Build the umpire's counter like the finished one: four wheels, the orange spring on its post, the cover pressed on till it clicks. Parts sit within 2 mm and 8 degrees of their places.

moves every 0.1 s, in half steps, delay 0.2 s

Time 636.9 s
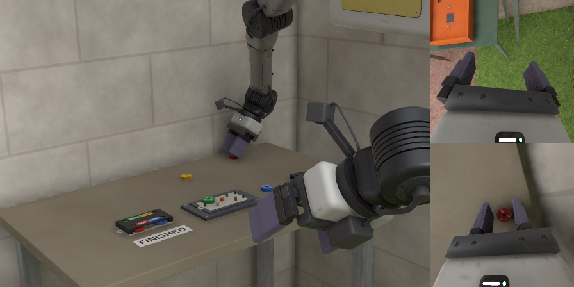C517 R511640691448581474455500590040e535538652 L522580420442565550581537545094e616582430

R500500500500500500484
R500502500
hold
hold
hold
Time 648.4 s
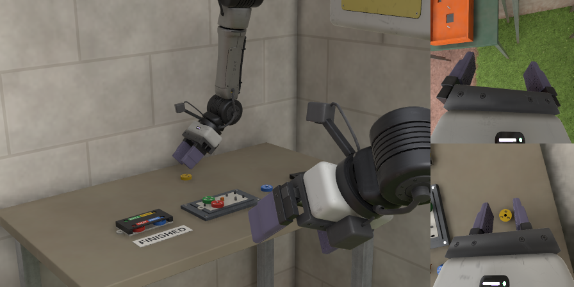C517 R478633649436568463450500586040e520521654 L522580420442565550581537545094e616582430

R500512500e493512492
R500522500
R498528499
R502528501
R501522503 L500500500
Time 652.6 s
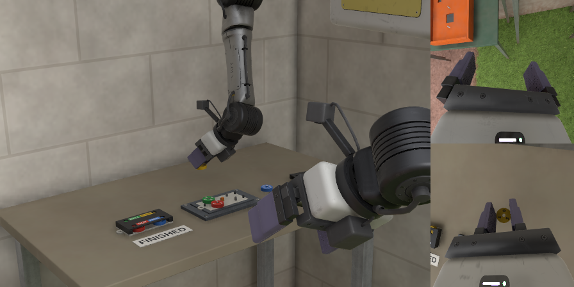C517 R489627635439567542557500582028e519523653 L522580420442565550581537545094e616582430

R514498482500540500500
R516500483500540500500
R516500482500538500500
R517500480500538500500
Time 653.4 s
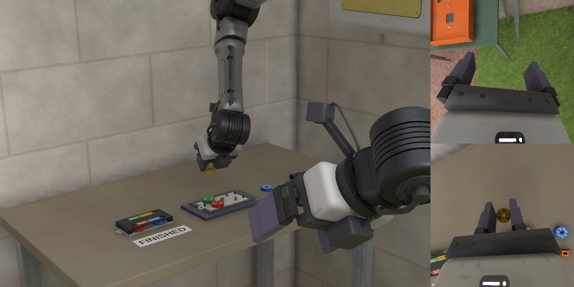C517 R496627627471568568592500539028e515532647 L522580420442565550581537545094e616582430

R516502479500540500500
R516502479500538500500
R517502480500538500500
R519502481501540498500
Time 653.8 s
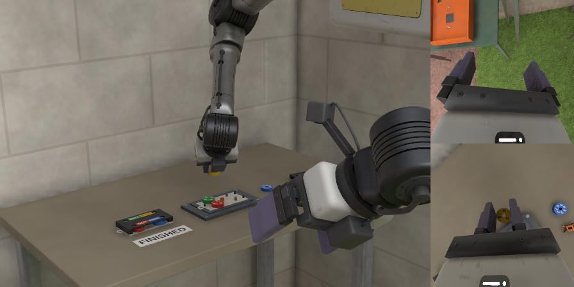C517 R499627623492568573599500511028e514536645 L522580420442565550581537545094e616582430

R518504478501540498500
R517506477500540500500
R517506477500540500500
R517506480500538500500
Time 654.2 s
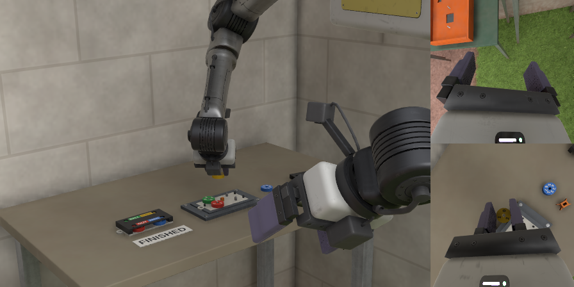C517 R503627619513567573599500483028e514540642 L522580420442565550581537545094e616582430

R516508479500536500500
R515508481500536500500
R512510481500532500500
R510510485500526500500
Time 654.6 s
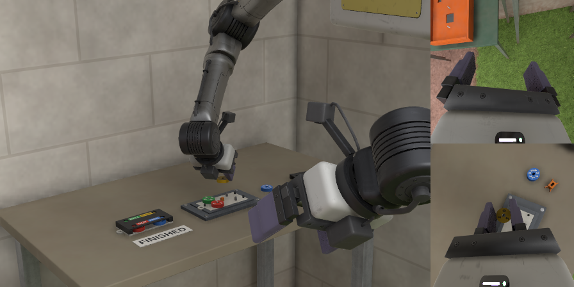C517 R506629614531567567591500458028e514543640 L522580420442565550581537545094e616582430

R511512488500520500500
R508512489500518500500
R505512494500512500500
R502512496500506500500
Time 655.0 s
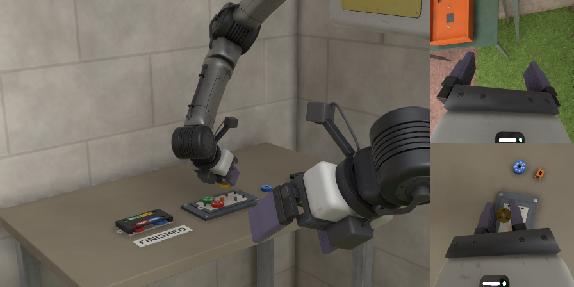C517 R509631611543567560581500442028e515545639 L522580420442565550581537545094e616582430

R501508498500502500500
hold
hold
hold
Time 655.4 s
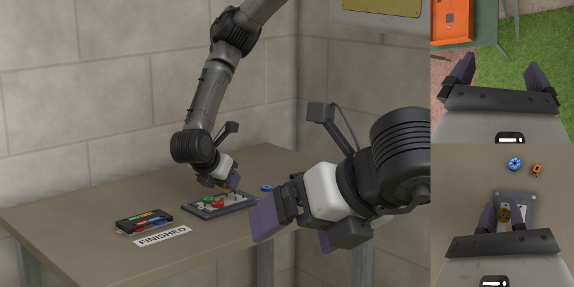C517 R509633610546567558579500438028e515547638 L522580420442565550581537545094e616582430

R499502502500502500500
R499506502
R499508502
R500508500
R500508500
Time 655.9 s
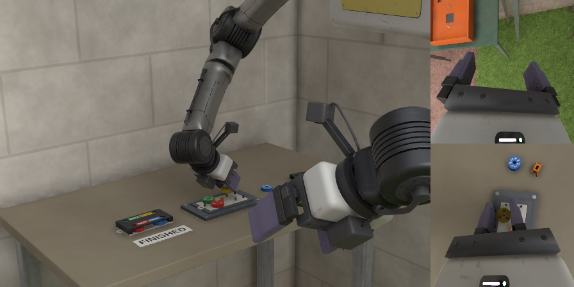C517 R509634611546567558578500438028e515547638 L522580420442565550581537545094e616582430

R500510500
R500512500
R500512500
R500508500
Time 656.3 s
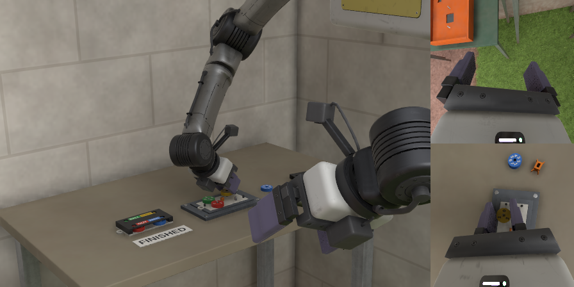C517 R509636611546567558578500438028e515548637 L522580420442565550581537545094e616582430

hold
hold
R500502500500500500510
R500502500500500500505
hold
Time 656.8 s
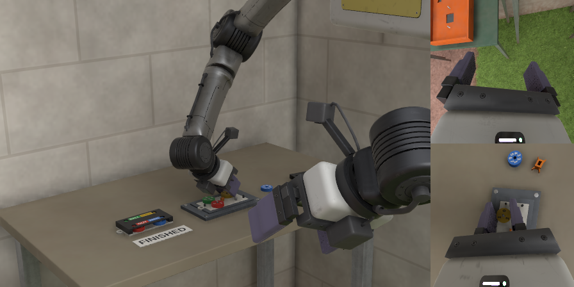C517 R509637611546567558578500438028e515549636 L522580420442565550581537545094e616582430

hold
R500492500
R500482500
R505470503500504500500
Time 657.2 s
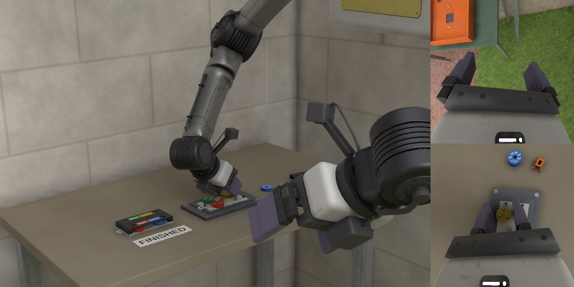C517 R509637611546567558578500438038e515550636 L522580420442565550581537545094e616582430

R513462509500510500500e499466524
R526462516500520500507e502458530
R536470521500528500500
R545478526500532500500
